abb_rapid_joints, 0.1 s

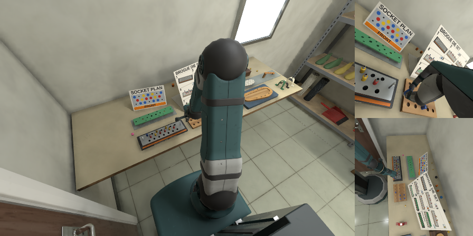R joints 17 27 135 -21 0, 494 -120 917, 3 -1 -100, 95 -30 3, 0, tips 15 35 124, 16 57 126, 6 44 65. Torso joints 676. Base. Head -23 52. Camera 10 144 1621, 57 -24 -79, -38 -92 0
MoveAbsJ [17.4,26.5,135.4,-20.7,-0.2], vmax, fine, tool0;
g_MoveTo 0.3;
Set_thumb [15.2,35.3,124.2];
Set_index [15.8,57.4,125.7];
Set_middle [6.4,43.9,65.4];
Set_torso [676.4];
Set_base [0.0,0.0,0.0];
Set_head [-22.6,51.9];

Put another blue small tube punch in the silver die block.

MoveAbsJ [10.0,25.4,137.6,-21.3,0.2], vmax, fine, tool0;
g_MoveTo 0.0;
Set_thumb [16.2,44.1,121.6];
Set_index [17.1,49.0,122.7];
Set_middle [6.3,43.8,63.4];
Set_base [-0.1,0.0,0.0];
Set_head [-22.5,52.0];
